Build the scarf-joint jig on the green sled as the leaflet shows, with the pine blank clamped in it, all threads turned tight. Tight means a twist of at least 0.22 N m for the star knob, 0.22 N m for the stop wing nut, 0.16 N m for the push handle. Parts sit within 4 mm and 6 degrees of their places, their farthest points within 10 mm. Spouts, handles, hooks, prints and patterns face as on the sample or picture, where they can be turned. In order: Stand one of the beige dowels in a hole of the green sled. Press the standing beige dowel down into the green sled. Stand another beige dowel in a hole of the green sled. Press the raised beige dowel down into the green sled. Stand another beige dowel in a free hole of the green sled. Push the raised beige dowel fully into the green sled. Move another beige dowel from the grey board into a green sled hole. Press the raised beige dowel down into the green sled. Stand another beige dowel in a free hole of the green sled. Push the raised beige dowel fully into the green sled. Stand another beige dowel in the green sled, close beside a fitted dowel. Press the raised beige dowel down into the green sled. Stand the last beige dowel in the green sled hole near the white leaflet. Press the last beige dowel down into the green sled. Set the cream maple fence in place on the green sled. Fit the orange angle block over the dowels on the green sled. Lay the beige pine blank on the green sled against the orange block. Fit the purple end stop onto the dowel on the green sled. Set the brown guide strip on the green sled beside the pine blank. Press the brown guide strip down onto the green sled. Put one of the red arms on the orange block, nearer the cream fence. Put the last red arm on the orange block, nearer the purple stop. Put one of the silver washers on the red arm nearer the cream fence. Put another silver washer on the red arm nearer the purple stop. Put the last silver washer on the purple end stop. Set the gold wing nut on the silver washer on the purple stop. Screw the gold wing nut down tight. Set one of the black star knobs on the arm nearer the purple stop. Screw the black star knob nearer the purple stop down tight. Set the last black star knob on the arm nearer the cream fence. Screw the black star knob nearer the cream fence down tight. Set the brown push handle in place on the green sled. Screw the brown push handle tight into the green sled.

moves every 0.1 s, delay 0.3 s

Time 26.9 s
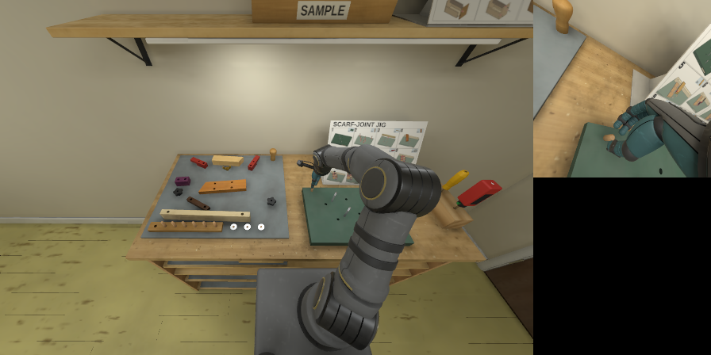C551 R555656369486596476549528583020t513523605i520555606m505554605e556564291 E500549

R431492480502486499500e481490487
R428497479503481499500
R428499479504478499500
R428500479504476499500
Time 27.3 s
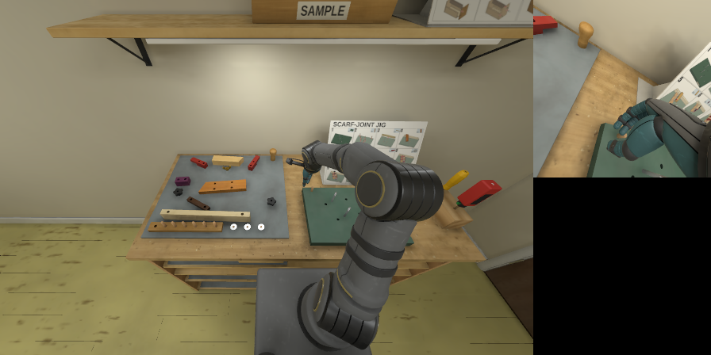C551 R541650366488596476544527586018t513524604i520555605m505554605e552560287 E500549

R428499479504475500500
R428499479504475500500
R428499478504474500500
R428500479504475500500
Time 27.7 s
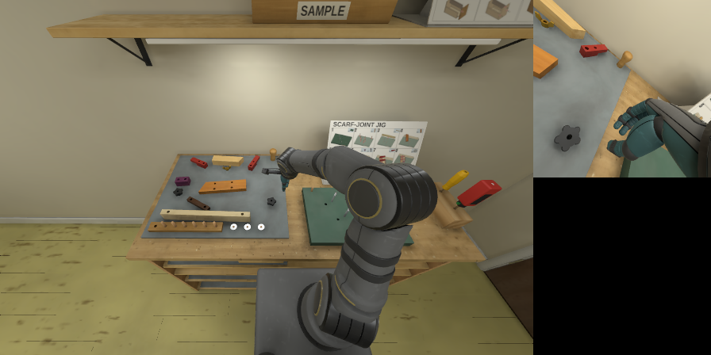C551 R519650359495597478523522595018t513524604i520555605m505554605e546557283 E500549

R428500478504474501500
R428500479504475501500e487506511
R428499478505475502500
R428499478505475502500
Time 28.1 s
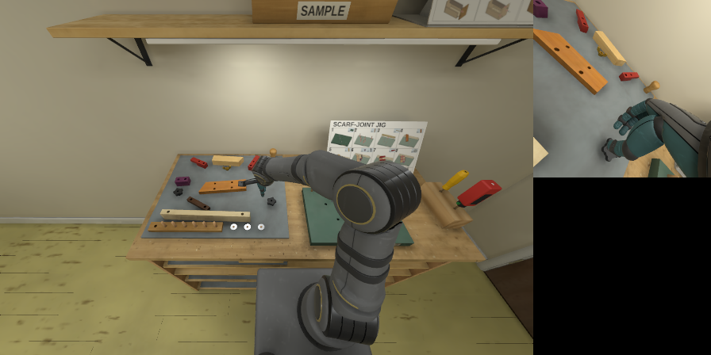C551 R496650353501598482496518598018t513524604i520555605m505554605e541557283 E500549

R428499478504475502500
R429500479504474502500
R429500479504474503500
R429500479504474503500
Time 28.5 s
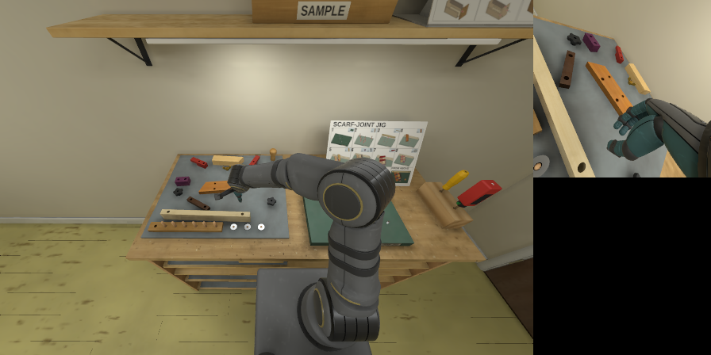C551 R473650346504599488469513594018t513524604i520555605m505554605e536559286 E500549

R429499478504475504500
R429499478503475504500e473525521
R429499479503475504500e471529521
R430499479503476504500e469533520
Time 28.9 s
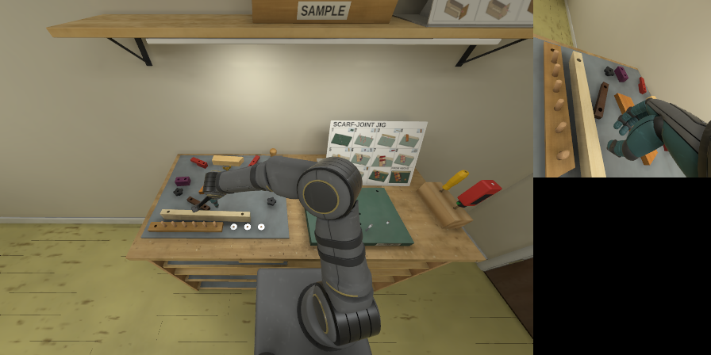C551 R450650340505600493444508582018t513524604i520555605m505554605e529564292 E500549

R430500479503477504500
R430503479502481503500
R433509480502485503500
R445522483501491502500
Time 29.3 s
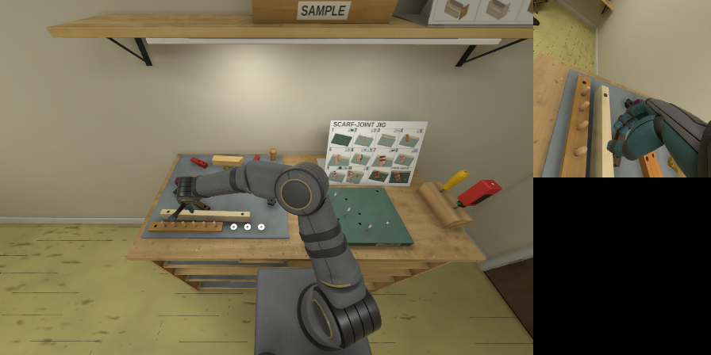C551 R427649333503600498423504564018t513524604i520555605m505554605e520572298 E500549

R460534488501495502500
R478535493
R490529497
R497518499
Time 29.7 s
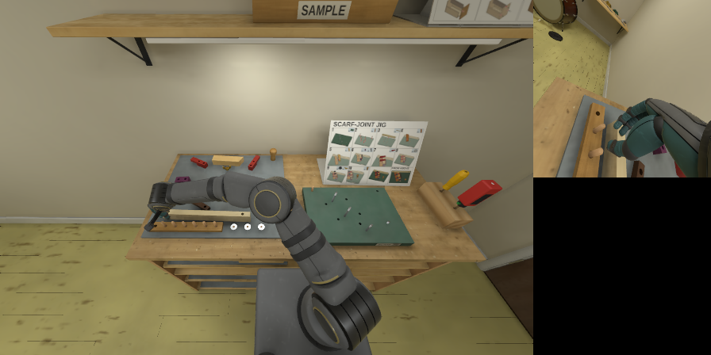C551 R407653327501600499414501551018t513524604i520555605m505554605e507585300 E500549

hold
R501504501500500500500
hold
hold
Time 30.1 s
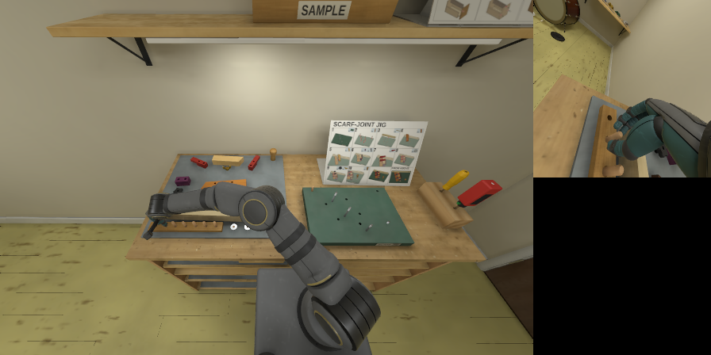C551 R403662326500600500414500550018t513524604i520555605m505554605e501591300 E500549

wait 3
Rt500503500i500497500m500497500
Rt500505500i500495500m500495500
Ri500495500m500495500
Rt500505500i500495500m500495500
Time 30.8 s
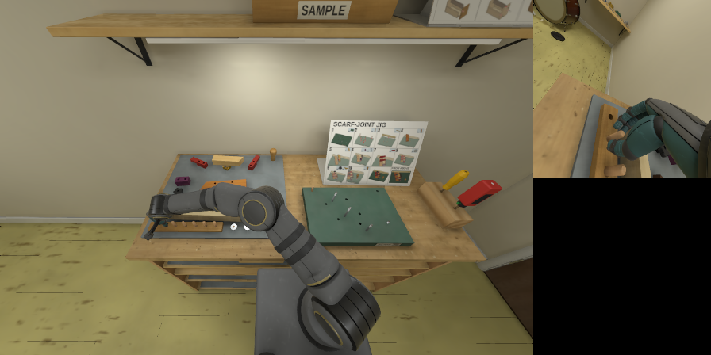C551 R403663326500600500414500550018t513524604i520555605m505554605e500592300 E500549

Rt500504500i500495500m500495500
Rt500504500i500495500m500495500
Rt500501500i500494500
Rt500502499i500498499m500498499
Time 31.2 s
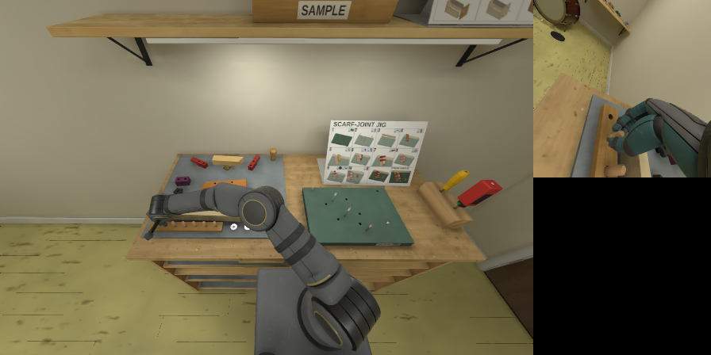C551 R403663326500600500414500550007t513530605i520549606m505549606e500592300 E500549

Rt500507498i499498499m500497498
Rt501511496i499498498m500496497
R501498500
R501490500i499496498m499495498
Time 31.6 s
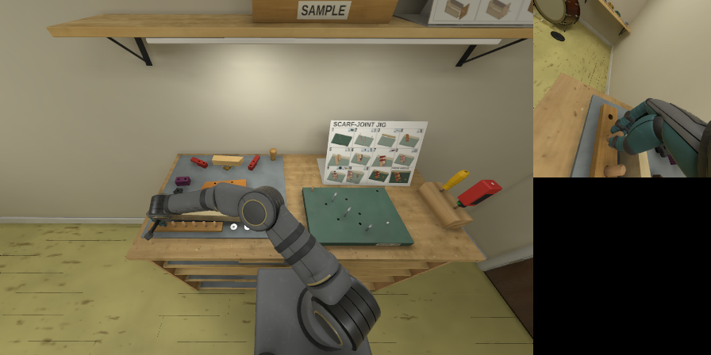C551 R403663326500600500414500550004t513529605i520545606m505546606e500592300 E500549

R502479501
R509464505t500508498
R519454510i499495499
R535457518e535471509
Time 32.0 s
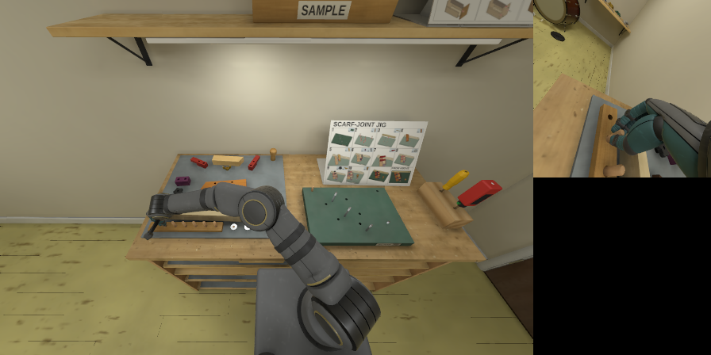C551 R403662326500600500414500550002t513532604i520546605m505547605e501592300 E500549

R548468526500501500500e544471512
R558483531500502500500e549474513
R562492534
R564498534499503499500
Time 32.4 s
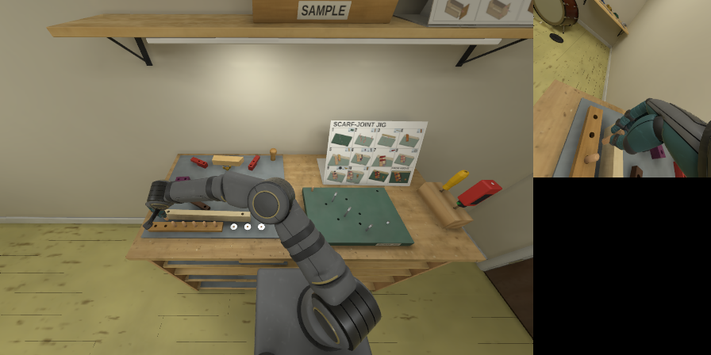C551 R409649329500600500414500550001t513532604i520545606m505546606e506585300 E500549

R565499534499504499500
R565500534
R565500534500504500500
R566500532500504500500
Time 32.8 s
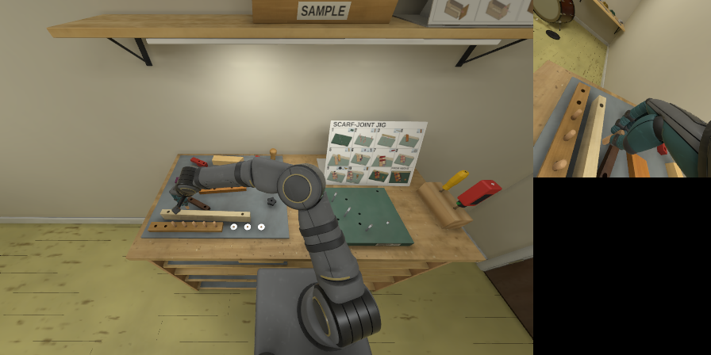C551 R428647340499600500415499553001t513532604i520545606m505546606e521577304 E500549

R566499531500504500500e547494499
R567500527500504500500e548497498
R568500525500504500500e548499496
R570500522500504500500e548499491
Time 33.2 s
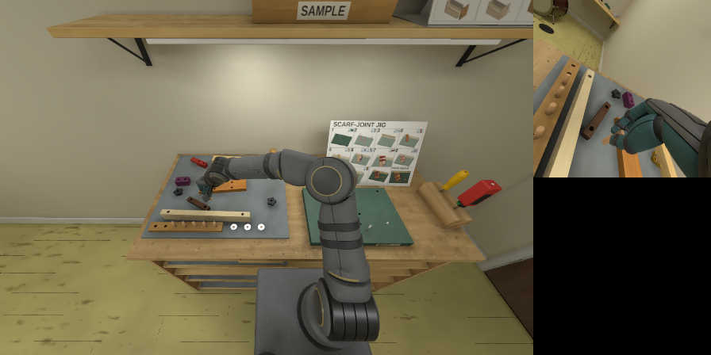C551 R448647350499600500417499556001t513532604i520545606m505546606e536573304 E500549

R571499519
R571499515499503499500
R572500511499504499500
R572500507499504499500
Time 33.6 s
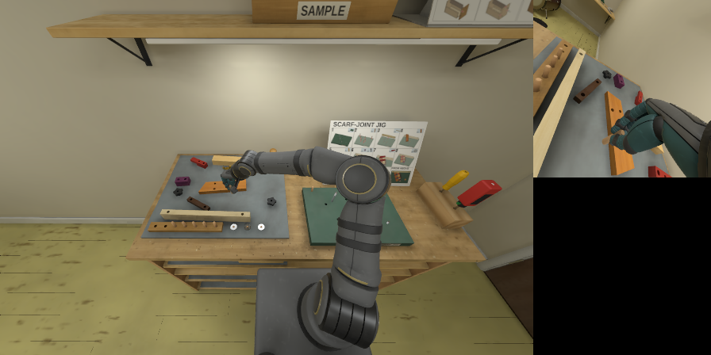C551 R469647358499600500420499560001t513532604i520545606m505546606e551572303 E500549

R572500504500504500500
R572500501500504500500
R572500498500504500500e546509470
R572500495t499508497i499496498
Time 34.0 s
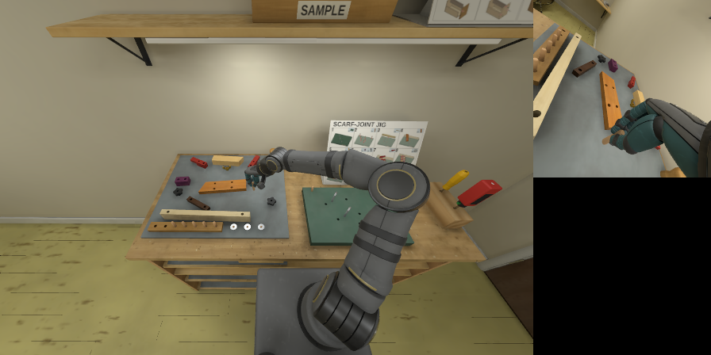C551 R492646361500600500422500563001t513532604i520545606m505546606e565572297 E500549

R572500492499503500500
R572500489499504500500
R571500487500504500500
R571500486500504500500
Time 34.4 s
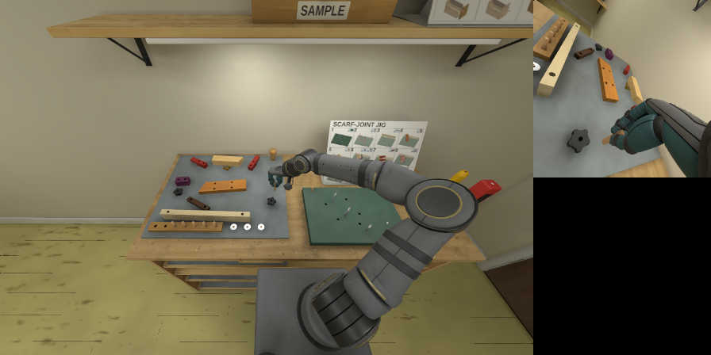C551 R514647361500600500425499566001t513532604i520545605m505546606e580574288 E500549

R571500486500503500500
R571500487499503499500e525520460
R570502487e522523463
R565506488499502499500
